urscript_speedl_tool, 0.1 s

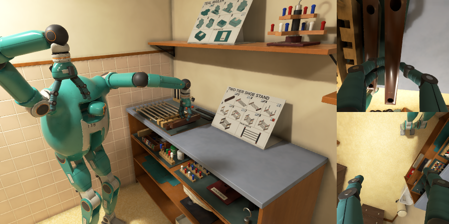R -380 232 767, 0 100 0, 49 0 87, 126, tips 0 -75 146, 12 74 147, -12 74 147. L 95 559 1335, 0 100 0, 60 -1 -80, 26, tips 0 20 145, 12 -22 146, -12 -22 146. Base. Camera 1485, -1 36 93, 100 4 0

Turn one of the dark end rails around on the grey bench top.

speedl(in_tool([0.000, 0.000, 0.000, 0.00, 0.00, 0.00]), a=5) # right
rq_move(0) # right
set_thumb([0.000, 0.000, 0.000]) # right
set_index([0.000, 0.000, 0.000]) # right
set_middle([0.000, 0.000, 0.000]) # right
speedl(in_tool([-0.003, 0.007, -0.015, 0.00, 0.01, -0.64]), a=5) # left
rq_move(233) # left
set_thumb([0.000, 0.000, 0.000]) # left
set_index([0.000, 0.000, 0.000]) # left
set_middle([0.000, 0.000, 0.000]) # left
set_base([0.000, 0.000, 0.00])
